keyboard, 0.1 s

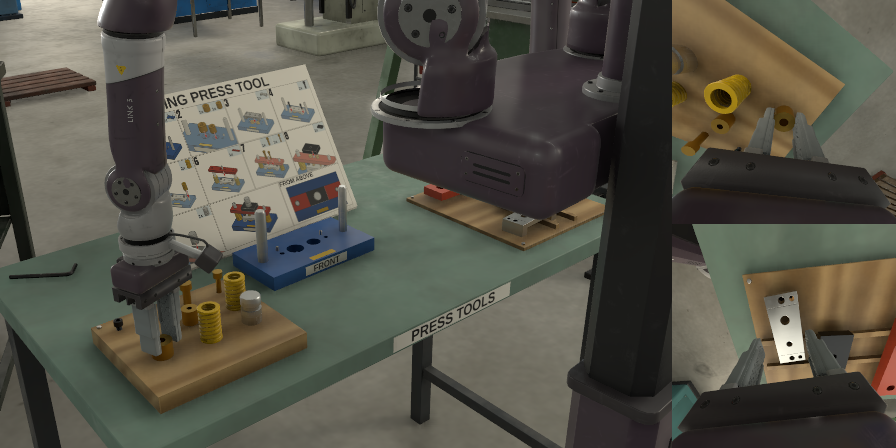R 357 556 1315, 0 100 0, -69 -1 72, 58. L -244 566 878, 1 100 0, -52 0 -86, 29. Base. Camera 594, -1 42 91, 100 2 0

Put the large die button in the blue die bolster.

L> r3 x29
